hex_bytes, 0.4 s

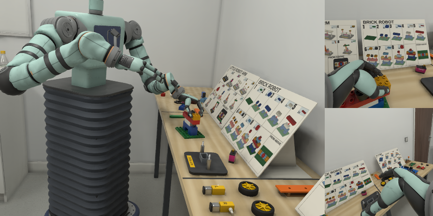R -26 153 892, 61 54 58, 69 0 -72, 81, tips 13 -10 103, 18 89 104, 3 89 106. L 169 364 1177, 20 73 -65, -95 0 -30, 25, tips 14 -19 105, 19 -57 106, 3 -57 105. Base. Camera 464, 2 28 96, 100 -7 0

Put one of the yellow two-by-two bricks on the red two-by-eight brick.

8008008008008008000008008008008008008008008008007E97FF825800800800DD78007A57C980083C7D980B81E7EF800800800
